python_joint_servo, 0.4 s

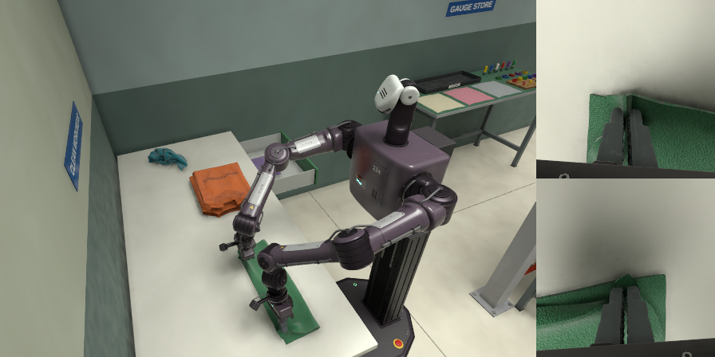R joints 84 10 -119 56 -76 -2 -44, 565 -184 824, 1 -33 -94, 6 -94 33, 3. L joints 88 9 -125 65 -73 2 -28, 540 172 823, 0 33 -94, 6 -94 -33, 4. Torso joints 765. Base. Camera 789 726 1921, -29 -75 -60, -93 38 -3
right.servo_j([1.465, 0.170, -2.069, 0.981, -1.328, -0.038, -0.762])
right.gripper.move(0.003)
left.servo_j([1.534, 0.159, -2.186, 1.132, -1.269, 0.039, -0.495])
left.gripper.move(0.004)
torso.move(0.765)
base.move(0.000, 0.000, 0.000)

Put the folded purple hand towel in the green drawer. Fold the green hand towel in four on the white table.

right.servo_j([1.470, 0.282, -2.026, 1.069, -1.247, -0.016, -0.802])
right.gripper.move(0.002)
left.servo_j([1.545, 0.273, -2.150, 1.215, -1.184, 0.044, -0.527])
left.gripper.move(0.002)
